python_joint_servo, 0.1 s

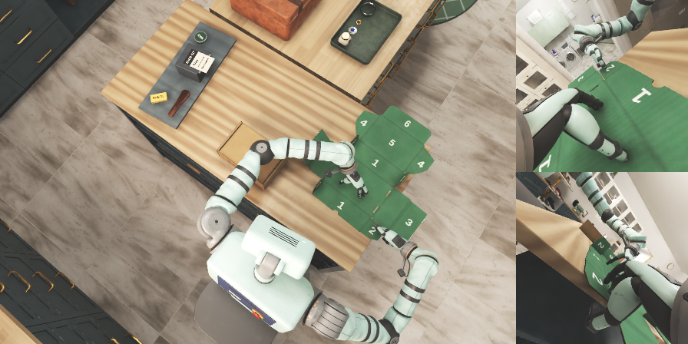R joints 22 49 8 105 137 -97 -28, 452 -260 -5, 10 44 -89, 18 87 45, 25, tips 13 13 91, 13 66 92, 5 37 62. L joints 94 29 -71 69 135 -71 -16, 529 -78 14, -16 -4 -99, 0 100 -4, 80, tips 13 8 104, 17 -84 106, 4 -85 104. Torso joints 174. Base. Camera 76 -33 1444, 20 20 -96, 60 -80 -4
right.servo_j([0.375, 0.852, 0.142, 1.830, 2.384, -1.686, -0.494])
right.gripper.move(0.025)
right.move_thumb(0.013, 0.013, 0.091)
right.move_index(0.013, 0.066, 0.092)
right.move_middle(0.005, 0.037, 0.062)
left.servo_j([1.644, 0.506, -1.242, 1.212, 2.351, -1.239, -0.282])
left.gripper.move(0.080)
left.move_thumb(0.013, 0.008, 0.104)
left.move_index(0.017, -0.084, 0.106)
left.move_middle(0.004, -0.085, 0.104)
torso.move(0.174)
base.move(0.000, 0.000, 0.000)

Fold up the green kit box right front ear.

right.servo_j([0.385, 0.852, 0.138, 1.822, 2.384, -1.686, -0.494])
right.move_thumb(0.013, 0.013, 0.090)
right.move_middle(0.006, 0.037, 0.062)
left.servo_j([1.631, 0.498, -1.247, 1.200, 2.349, -1.241, -0.292])
left.gripper.move(0.079)
left.move_thumb(0.013, 0.006, 0.105)
left.move_index(0.017, -0.086, 0.105)
left.move_middle(0.004, -0.086, 0.106)
torso.move(0.173)
